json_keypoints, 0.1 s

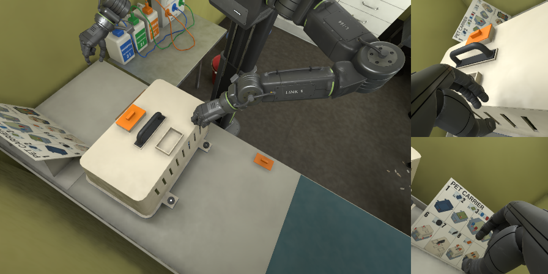R 594 -172 345, 31 3 -95, 95 10 31, 18, tips 12 18 105, 12 61 105, 6 37 62, -8 34 55, -18 33 50. L 461 247 326, 4 -4 -100, -83 55 -5, 22, tips 13 -22 105, 20 -57 106, 6 -56 105, -8 -34 55, -18 -33 49. Base. Camera 753 453 903, -39 -24 -89, -71 69 12
{"right": {"points": [556.6, -175.9, 459.4, 575.6, -174.2, 339.3, 611.9, -170.3, 351.3], "thumb": [12.4, 17.9, 104.9], "index": [12.3, 61.1, 105.3], "middle": [5.7, 36.8, 61.8], "ring": [-8.0, 34.2, 55.3], "little": [-18.3, 32.6, 50.2]}, "left": {"points": [456.8, 252.2, 445.8, 444.0, 258.8, 324.9, 478.5, 235.7, 327.1], "thumb": [12.7, -22.3, 104.7], "index": [20.3, -56.7, 105.6], "middle": [5.6, -56.3, 105.2], "ring": [-8.3, -34.0, 54.7], "little": [-17.8, -33.4, 49.3]}, "base": [0.0, 0.0, 0.000]}

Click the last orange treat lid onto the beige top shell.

{"right": {"points": [556.5, -175.7, 459.3, 575.5, -173.9, 339.3, 611.8, -170.0, 351.3], "thumb": [12.2, 17.4, 104.9], "index": [12.2, 61.0, 105.3], "middle": [5.7, 36.9, 61.9], "ring": [-8.0, 34.2, 55.4], "little": [-18.1, 32.5, 50.2]}, "left": {"points": [410.4, 300.3, 405.2, 395.6, 305.1, 284.4, 434.0, 288.6, 286.3], "thumb": [12.7, -21.7, 104.0], "index": [20.2, -57.2, 105.7], "middle": [5.6, -56.4, 105.2], "ring": [-8.3, -34.1, 55.3], "little": [-17.9, -33.3, 50.0]}, "base": [-0.1, 0.0, 0.000]}
